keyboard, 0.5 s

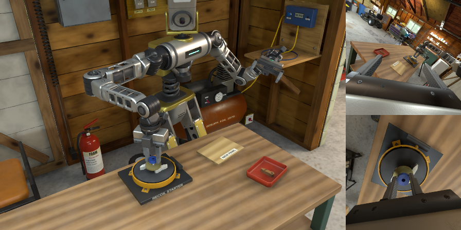R -94 655 863, 0 100 0, 95 0 -31, 31. L 389 509 1264, -45 7 -89, -85 -32 41, 110. Base. Camera 745, -2 49 87, 100 4 0

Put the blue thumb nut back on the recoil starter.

R> f4 e5 x5
